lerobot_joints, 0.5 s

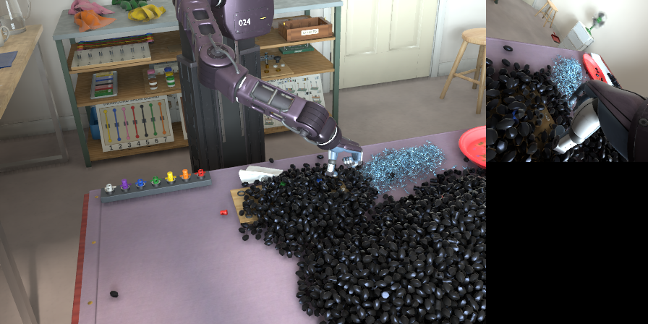R joints 65 20 -86 51 114 -53 -80, 567 -33 68, 8 4 -100, -3 100 3, 31, tips 13 9 93, 13 68 93, 6 37 62, -8 34 55, -18 33 50. Torso joints 664. Base. Camera 1402 -781 733, -76 42 -49, 52 85 -7
{"j1.pos": 65.5, "j2.pos": 20.4, "j3.pos": -86.2, "j4.pos": 51.0, "j5.pos": 113.9, "j6.pos": -53.0, "j7.pos": -79.7, "grip.pos": 39, "thumb_x.pos": 12.8, "thumb_y.pos": 8.7, "thumb_z.pos": 92.9, "index_x.pos": 12.6, "index_y.pos": 68.4, "index_z.pos": 92.9, "middle_x.pos": 5.5, "middle_y.pos": 36.9, "middle_z.pos": 62.2, "ring_x.pos": -8.4, "ring_y.pos": 34.1, "ring_z.pos": 55.2, "little_x.pos": -18.3, "little_y.pos": 32.9, "little_z.pos": 49.8, "t1.pos": 664.2, "forward.pos": 0.0, "left.pos": 0.0, "turn_left.pos": 0.0}

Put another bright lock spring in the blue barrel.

{"j1.pos": 65.5, "j2.pos": 20.3, "j3.pos": -87.5, "j4.pos": 50.3, "j5.pos": 112.4, "j6.pos": -48.1, "j7.pos": -60.2, "grip.pos": 10, "thumb_x.pos": 14.4, "thumb_y.pos": 24.7, "thumb_z.pos": 90.1, "index_x.pos": 14.2, "index_y.pos": 54.0, "index_z.pos": 91.7, "middle_x.pos": 5.5, "middle_y.pos": 36.9, "middle_z.pos": 61.3, "ring_x.pos": -8.1, "ring_y.pos": 34.2, "ring_z.pos": 54.7, "little_x.pos": -18.0, "little_y.pos": 33.0, "little_z.pos": 49.4, "t1.pos": 664.1, "forward.pos": 0.2, "left.pos": 0.0, "turn_left.pos": 0.0}
